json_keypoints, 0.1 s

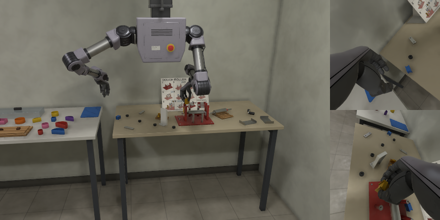R 183 -215 209, -20 -12 -97, 52 83 -21, 20, tips 15 30 124, 22 65 125, 5 65 125, -12 63 122, -31 62 109. L 318 385 231, 1 0 -100, -94 34 -1, 31, tips 15 -24 124, 23 -70 125, 5 -70 125, -13 -70 121, -33 -71 109. Base. Camera -1705 187 822, 93 -12 -34, -13 -99 0
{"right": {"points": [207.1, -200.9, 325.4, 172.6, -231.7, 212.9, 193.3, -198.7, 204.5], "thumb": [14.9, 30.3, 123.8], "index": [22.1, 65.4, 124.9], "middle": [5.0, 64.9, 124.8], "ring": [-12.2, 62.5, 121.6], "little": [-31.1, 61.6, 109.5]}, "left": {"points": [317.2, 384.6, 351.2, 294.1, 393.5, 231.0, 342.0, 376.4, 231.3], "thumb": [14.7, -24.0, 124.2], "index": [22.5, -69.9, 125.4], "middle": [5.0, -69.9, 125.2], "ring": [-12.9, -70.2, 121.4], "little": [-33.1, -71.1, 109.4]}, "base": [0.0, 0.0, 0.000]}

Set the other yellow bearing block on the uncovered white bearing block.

{"right": {"points": [216.7, -214.1, 331.4, 186.9, -239.8, 217.3, 199.1, -218.8, 212.1], "thumb": [15.7, 38.1, 121.7], "index": [22.2, 60.5, 123.8], "middle": [5.0, 64.0, 124.5], "ring": [-12.2, 60.7, 120.9], "little": [-31.1, 61.5, 109.5]}, "left": {"points": [317.2, 384.5, 351.2, 294.0, 393.5, 231.0, 342.0, 376.3, 231.3], "thumb": [14.6, -24.1, 124.2], "index": [22.2, -69.9, 125.4], "middle": [5.0, -69.4, 125.2], "ring": [-12.4, -70.3, 121.4], "little": [-32.9, -71.3, 109.4]}, "base": [0.0, -0.1, 0.000]}
